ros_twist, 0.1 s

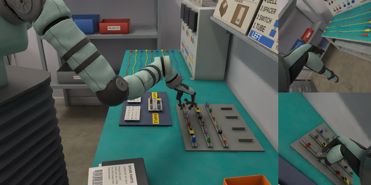R 387 -572 37, 0 0 -100, 36 -93 0, 11, tips 13 22 104, 13 56 105, 5 37 63. L 554 82 255, 0 0 -100, -100 0 0, 81, tips 13 10 103, 18 -89 104, 3 -89 105. Base. Camera -493 -743 511, 84 35 -42, 38 -92 -2

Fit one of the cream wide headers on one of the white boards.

right_twist: {linear: {x: 0.003, y: 0.000, z: -0.030}, angular: {x: 0.00, y: 0.00, z: 0.00}}
right_gripper: {position: 0.011}
right_thumb: {thumb_x: 0.000, thumb_y: 0.000, thumb_z: 0.000}
right_index: {index_x: 0.000, index_y: 0.000, index_z: 0.000}
right_middle: {middle_x: 0.000, middle_y: 0.000, middle_z: 0.000}
left_twist: {linear: {x: 0.000, y: 0.000, z: 0.000}, angular: {x: 0.00, y: 0.00, z: 0.00}}
left_gripper: {position: 0.081}
left_thumb: {thumb_x: 0.000, thumb_y: 0.000, thumb_z: 0.000}
left_index: {index_x: 0.000, index_y: 0.000, index_z: 0.000}
left_middle: {middle_x: 0.000, middle_y: 0.000, middle_z: 0.000}
cmd_vel: {linear: {x: 0.000, y: 0.000}, angular: {z: 0.00}}
